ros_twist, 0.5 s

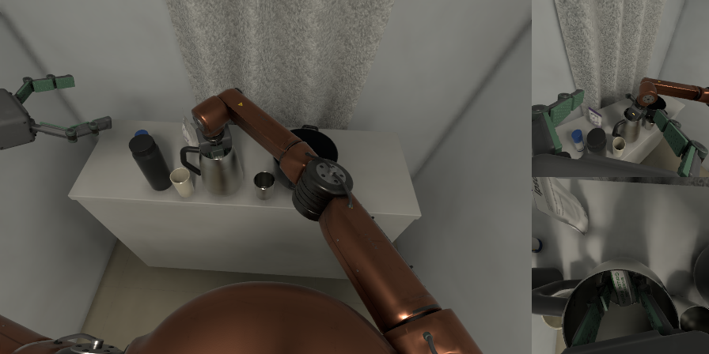R 670 206 99, 23 8 -97, 36 -93 1, 37. L 527 407 460, 75 -58 -31, -65 -75 -16, 138. Camera 76 6 847, 58 4 -81, 6 -100 0

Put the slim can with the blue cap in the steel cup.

right_twist: {linear: {x: -0.025, y: -0.009, z: 0.105}, angular: {x: 0.00, y: 0.00, z: 0.00}}
right_gripper: {position: 0.037}
left_twist: {linear: {x: 0.055, y: 0.045, z: -0.078}, angular: {x: 0.10, y: 0.15, z: -0.06}}
left_gripper: {position: 0.098}
